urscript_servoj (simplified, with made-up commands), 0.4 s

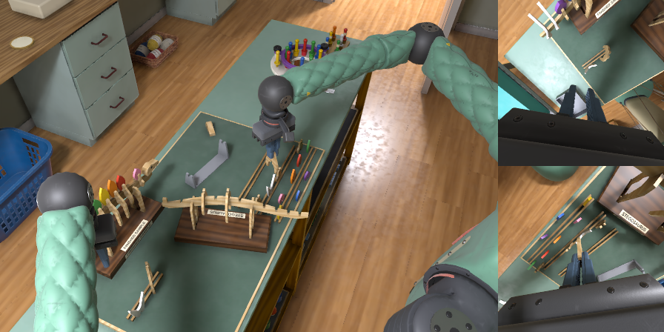R joints 93 29 -89 111 -87 92 -92, 677 16 180, 0 0 -100, 11 99 0, 6. L joints 103 82 -89 111 97 -102 3, 628 566 276, 0 0 -100, -46 -89 0, 20. Torso joints 563. Camera 77 653 1069, 50 -46 -73, -67 -74 0
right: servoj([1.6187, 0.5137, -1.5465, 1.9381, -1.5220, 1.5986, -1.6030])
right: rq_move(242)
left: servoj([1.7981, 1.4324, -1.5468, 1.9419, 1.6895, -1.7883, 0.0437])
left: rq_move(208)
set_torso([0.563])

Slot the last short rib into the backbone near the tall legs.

right: servoj([1.6661, 0.3981, -1.5272, 1.9070, -1.4670, 1.6088, -1.2117])
right: rq_move(255)
left: servoj([1.7984, 1.4322, -1.5466, 1.9429, 1.6896, -1.7886, 0.0448])
set_torso([0.562])
